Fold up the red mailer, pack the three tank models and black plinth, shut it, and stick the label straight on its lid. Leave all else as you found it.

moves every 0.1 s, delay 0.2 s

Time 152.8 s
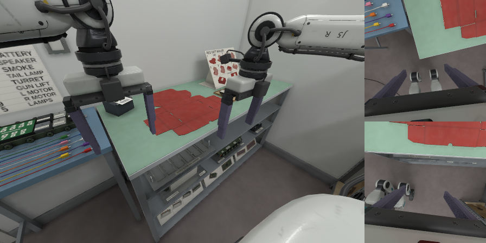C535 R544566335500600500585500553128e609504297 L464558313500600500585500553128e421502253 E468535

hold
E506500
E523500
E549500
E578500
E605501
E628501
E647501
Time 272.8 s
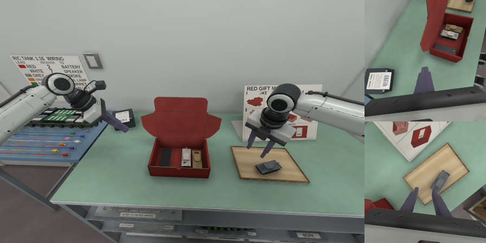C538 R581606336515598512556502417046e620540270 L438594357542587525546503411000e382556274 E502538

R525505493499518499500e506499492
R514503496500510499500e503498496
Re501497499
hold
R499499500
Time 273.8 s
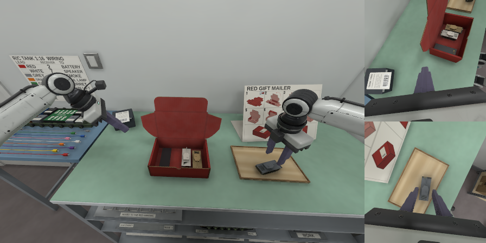C538 R594610332520598506526500403046e623540266 L438594357542587525546503411000e382556275 E502538

R499517499
R500516500
R500513500
R500510500
R500505500
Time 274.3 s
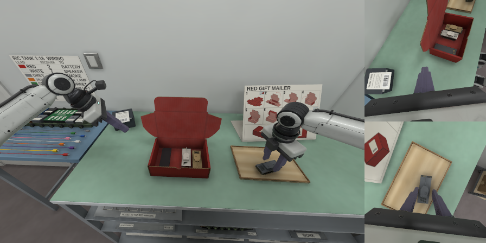C538 R594620331520598505525500403046e622545266 L438594357542587525546503411000e382556274 E502538

hold
hold
R500500500500500500494
hold
hold
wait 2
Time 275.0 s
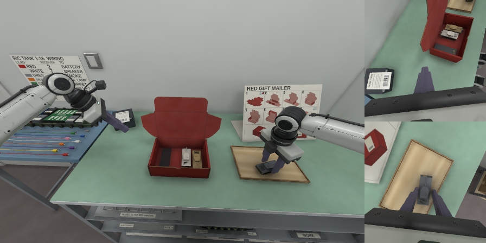C538 R594622331520598505525500403046e622545266 L438594357542587525546503411000e382556274 E502538

R500500500500500500494
hold
R500500500500500500494
hold
R500500500500500500494
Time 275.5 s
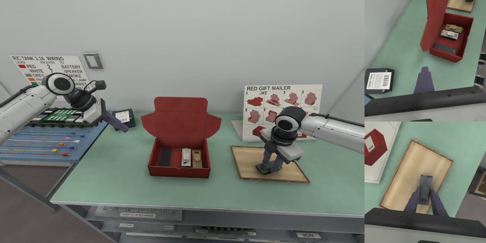C538 R594622331520598505525500403029e622545266 L438594357542587525546503411000e382556274 E502538

hold
R500500500500500500494
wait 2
R500493500
R500486500
R500480500
R498476500500499500500
R490466501499493500500
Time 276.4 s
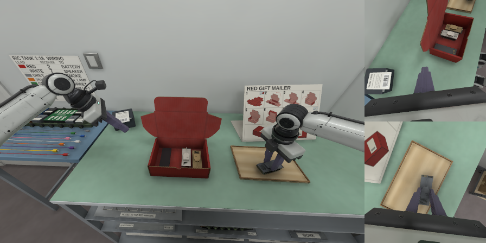C538 R594619331520598505525500403029e622544266 L438594357542587525546503411000e382556274 E502538

R480458504499486501500
R473468505498480502500e493487510
R471485506498477502500e492491512
R470494508499474501500
R470495509500471501500
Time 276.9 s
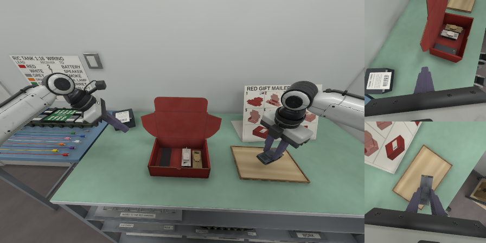C538 R585602333517598508547499412029e620538270 L438594357542587525546503411000e382557274 E502538

R468495510500470502500
R466497510500470501500
R465498510501472500500
R464498510502474500500
R462498508502479500500e483497515 Le500500500
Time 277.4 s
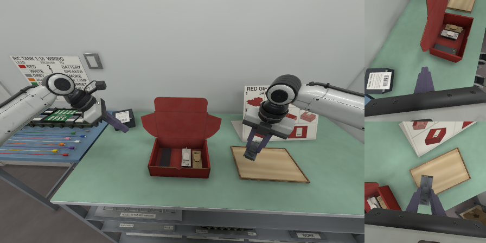C538 R567600338509599514586500449029e614538277 L438594357542587525546503411000e382556274 E502538

R460499507501483500500e480497517
R455500506501488500500e474498520
R450502504501491500500e470500521
R444502504501493500500e463501523
R439503505501494500500e455500523
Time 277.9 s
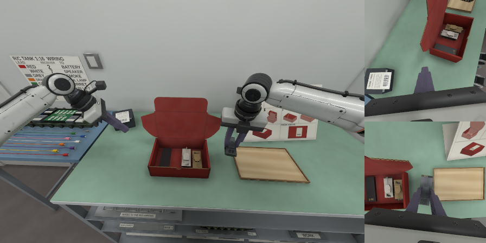C538 R547599342504598518598500479029e605537284 L438594357542587525546503411000e382556274 E502538

R436504505501494500500e450501522
R436504504501495501500e448503518
R439503503501496501500e449502514
R445504503501496500500e451501509
R455503503501496500500e459500505
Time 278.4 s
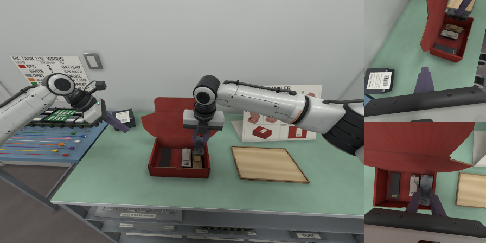C538 R511601344502598520600500491029e574538297 L438594357542587525546503411000e382556274 E502538

R466502502
R481501501501499501500
hold
hold
hold
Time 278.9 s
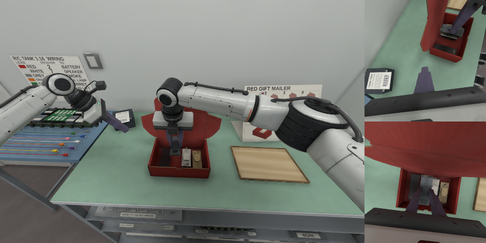C538 R493603345501598521600500496029e560538299 L438594357542587525546503411000e382556274 E502538

R500508500
R500516500
R500520500500499500500
R499521500
R500522500
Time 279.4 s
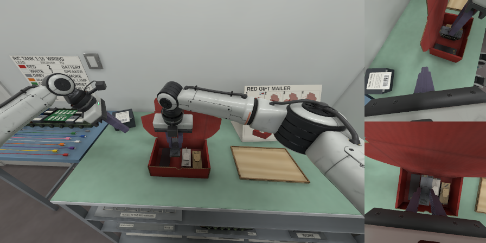C538 R493606345501598521600500496029e560540299 L438594357542587525546503411000e382556274 E502538

R500524500
R501522501
R500519500
R500513500
R500510500e499501500
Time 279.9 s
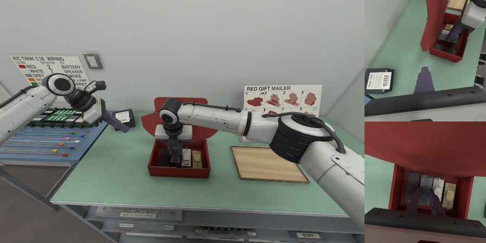C538 R493619345501598521600500497029e559548298 L438594357542587525546503411000e382556274 E502538

R500506500
R500503500
hold
R500501500500500500510
R500500500500500500507
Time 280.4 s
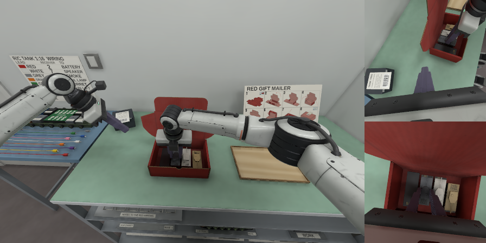C538 R493623345500598521600500497029e559548298 L438594357542587525546503411000e382556274 E502538

hold
hold
hold
hold
hold
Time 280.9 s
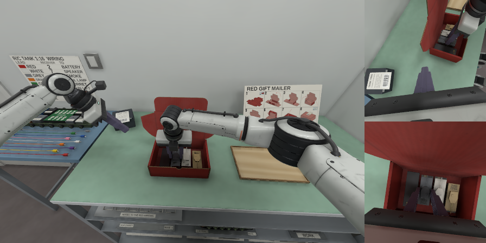C538 R492623345500598521600500497036e559548298 L438594357542587525546503411000e382556274 E502538

hold
R500491500
R500482500
R500476500
R501474499
R507471495502496501500
R513469491504491502500
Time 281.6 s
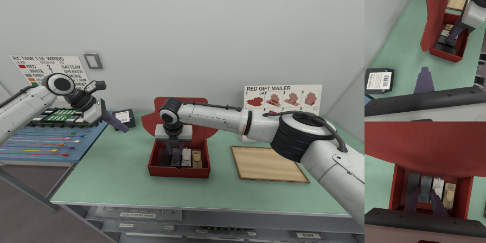C538 R493615345500598521600500497036e560545298 L438594357542587525546503411000e382556274 E502538

R522470489505487503500
R527472489505484503500e549487492
R531477493504482504500e552490488
R534481497502480505503
R538485500502479506500
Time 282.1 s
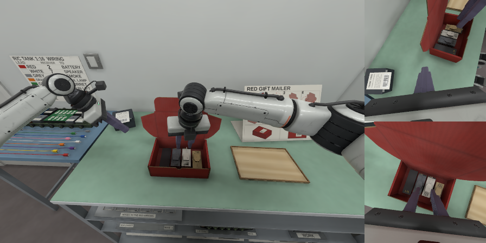C538 R505599340488595529597505522036e583538295 L438595357542587525546503411000e382557274 E502538

R541487501503478506500 L501498501500501501518
R543488501504476506500 L503486504499508502500
R543489502505475506500 L506474507498516504536
R540490504506475505500 L510469510497522505500
R535490504506476504500 L512471510497524504520
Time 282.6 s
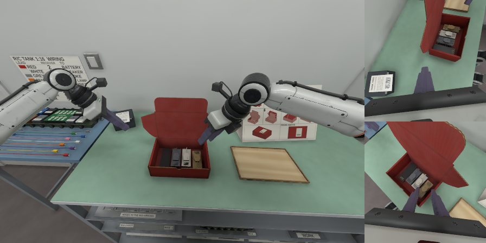C538 R525592340468591526581512557039e606540284 L439591359542588521539503408006e384555277 E502538

R527489505506477502500 L512482509498518501500
R519488507506477499500 L511495507499512498500
R511486514505477496500 L510503506499508496500
R506485522504477495500e479488522 L510505506499506494500
R504485530502477494500 L510505506499505492503
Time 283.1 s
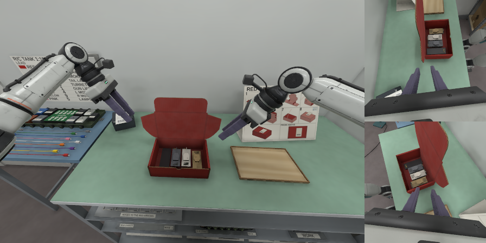C538 R540586344454587518548507588039e617542274 L445581363544590502506500400037e399546292 E502538

R504485534501477494500 L510505505499505492500
R503487532501480495500 L508504504500504493500
R502490527500484496500 L506503503500503494500
R501494516500491497500 L504502501
R500498506
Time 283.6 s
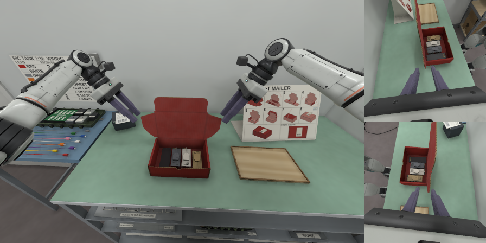C538 R542577359458591501509503600039e598535288 L450583366556583496497498400040e406546295 E502538

R502500502501500499500
hold
hold
hold
hold
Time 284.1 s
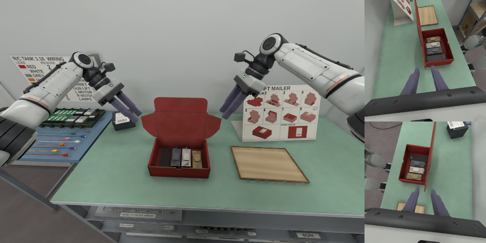C538 R542576362459591499504503600039e589532292 L451583366557582496496498400040e407546296 E502538

R496509500500500500493 L504506500500500500492
R492519500500500500485 L509514500500500500484
R489524500 L513518500
R489523500500500500477 L513518499500499500482
R491519499 L511515499
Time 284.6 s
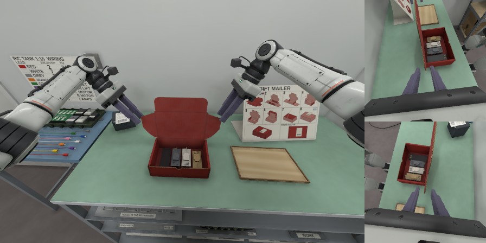C538 R540582362460591499504503600039e589534293 L453587366557582496496498400025e407548296 E502538

R494514500500500500484 L507511499500500500484
R497507500 L504505500
hold
hold
R498504500500501500500 L502503500500499500500
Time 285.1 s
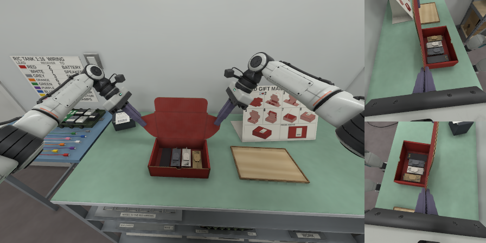C538 R537588362460591500504502600002e589539293 L457593366557582496497498400002e408552296 E502538

R498504498500509500500e513501495 L503503498500491500500
R497504497500518500500e521501491 L503503496500482500500
R496504495500527500500e526501488 L504503494500473500500
R494503494499534500500 L506502492500466500500
R492503494499539500500 L509502491500462501500e469509473
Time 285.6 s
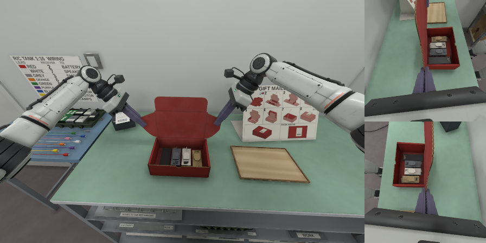C538 R537588362461592508523502597002e594538291 L457592364557582507515498401002e402556292 E502538

R490503495500541499500 L512502492500459501500e480505481
R488504495502542500500 L514504491502459500500e494514488
R487505493504541500500 L515505490504461500500e505518496
R486506495505539501500 L516505493505462499500
R486506498504538502500 L517505496504463498500
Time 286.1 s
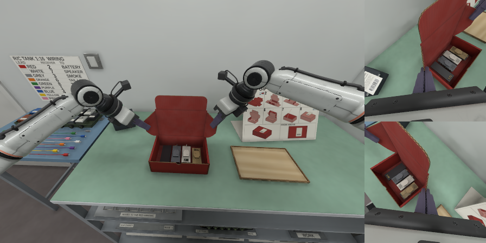C538 R532588358477591535583499556002e604536285 L462593360536581546578501438002e388563279 E502538

R488507498506534503500 L516506497506467497500
R490508496509528503500 L513508496509473496500
R493511492513518502500 L508510494513483496500
R496513489517509501500 L504513491517491497500
R499517486521504500500 L501516489521497498500
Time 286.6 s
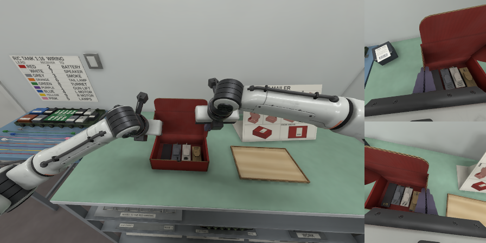C538 R526590355502583556600499498002e595535290 L469595356504571571600500495002e400572284 E502538

R500520485524501499500 L500519489524499499500
R500522485525500499500 L500520489525500499500e489523469
R500521487524500500500e492530500 L500519491524500499500e494520472
R500517490518501500500 L500515494518500500500e499515479
R499512494512500500500 L500510496512500500500e501510487
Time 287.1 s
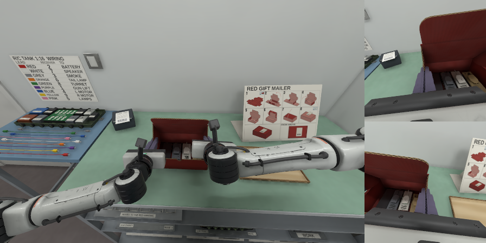C538 R525600347505546589600502493002e594550289 L470605350502528596600497499002e396588267 E502538

R499506497 L500505498506500500500
R500503499502500500511
hold
hold
hold
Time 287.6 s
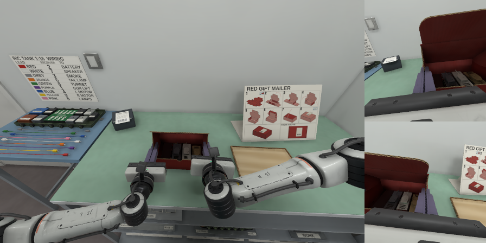C538 R525604345506535593600502493005e592555289 L470608349502517599600497498002e396591263 E502538

R500500499
R500498493500499500500
R500495485
R501492480500499499500
R503490480499498497509
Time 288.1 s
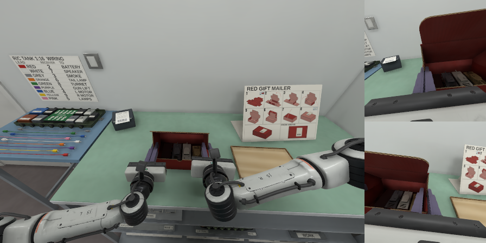C538 R525603342504536593600502494013e593555289 L470608349503518598600497498002e396590263 E502538

R510487486492492496500e527476491 L500500500
R516484493482485496517e551452477
R516483497478480495500
R513483497478478494500
R511482498478478493509
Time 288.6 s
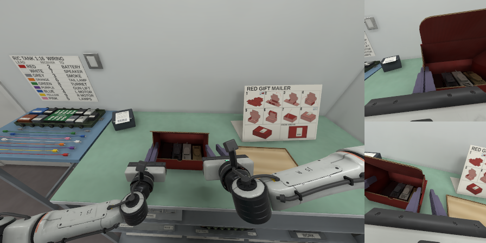C538 R530596336493551586599497511030e604545284 L470608349502518598600497498002e396590263 E502538

R507476503480478489500
R502471507483477484509
R499467512486475481500
R499464515487473480508
R500470516488472481500
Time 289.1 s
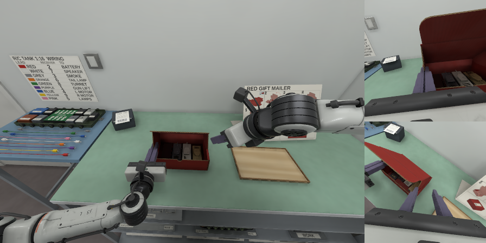C538 R534583338478581555584487552048e618521270 L470608349502518598600497498002e396590263 E502538

R498478515489471482506
R485489514490469480500
R468498512491467479506e437488535
R450503510493470480500e425491533
R440504509495475484500e418498527
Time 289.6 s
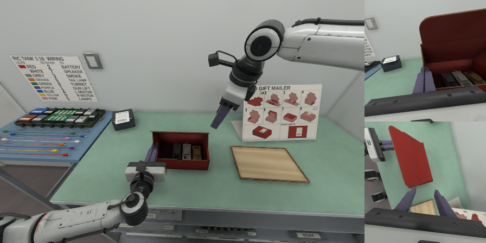C538 R529570346488596526537480591068e600510281 L470608349502518598600497498002e396590263 E502538

R440506503497485490500e429503517
R447508495e450504508
R464512489e476504503
R482516486502500501503e495502501
R493522487503500501500
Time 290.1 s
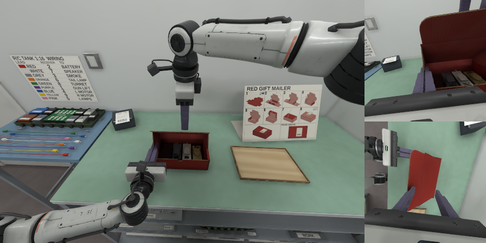C538 R499575346501599517504483598068e561509293 L470608349502518598600498498002e396590263 E502538

R496527489503500501500
R498531497504500501500
R499533506504500500493
R500528512504500500500
R500522516504501501478
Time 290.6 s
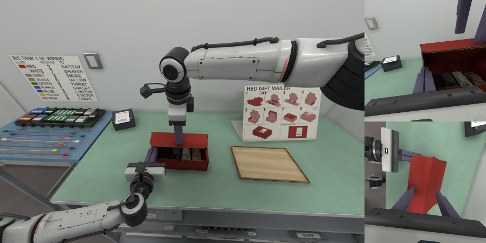C538 R497587343502597523503477597071e563513294 L470608349502517599600496498002e396590263 E502538

R500515513505501501500
R500508509506500501484
R501504504506500500500e503494498
R500504500506500500497
R500504500
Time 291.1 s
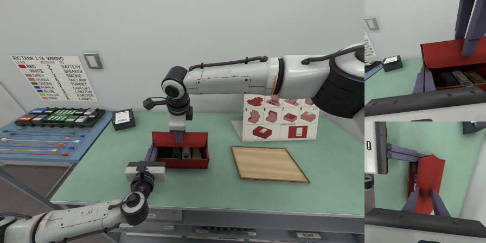C538 R497593347501595531503469595040e563514295 L469608349501517599600498499002e396591263 E502538

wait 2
R500504501 L502499499499501499510
R501504502500500500500
R501504503
R501504504500499500500 L502499498500501500510
R500503504 L500498491
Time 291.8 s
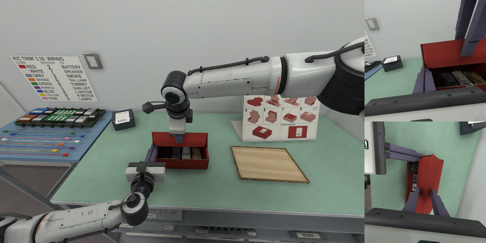C538 R497594348502594535503465594038e563514295 L470608349501517599600497499012e396591263 E502538

R500503504501499501500 L499497482
R500503503 L498496475
R501503502502500500500 L496496473500500499503
R501507499506500500500 L490495477500500494500e485495488
R501512495512500499500 L482496483500500489500
